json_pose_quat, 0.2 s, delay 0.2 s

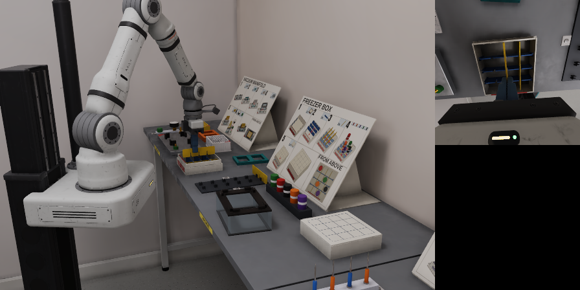R 269 396 924, -1 -1 -100, 42 -91 0, 1. Base. Camera 554 -1178 1410, -12 95 -28, 99 12 -3
{"arm": {"position": [0.269, 0.396, 0.924], "rotation": [0.003, 0.977, 0.215, -0.003], "gripper": 0.001}, "base": [0.000, 0.000, 0.000]}

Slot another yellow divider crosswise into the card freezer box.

{"arm": {"position": [0.269, 0.396, 0.921], "rotation": [0.001, 0.977, 0.214, -0.003], "gripper": 0.000}}
